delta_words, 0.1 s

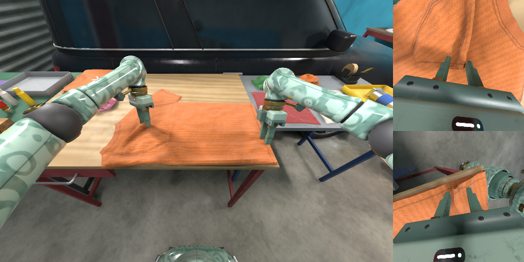R 274 413 322, 0 91 -42, -1 -42 -91, 36. L -227 410 411, 0 94 -34, -76 22 61, 36. Base. Head 0 49. Camera 1250, 0 75 66, 100 0 0

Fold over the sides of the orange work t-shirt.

R up 31 away 19 tipaway 8 open 3 L left 2 up 29 away 15 tipaway 5 cw 6 tipright 2 B500500500 E500499
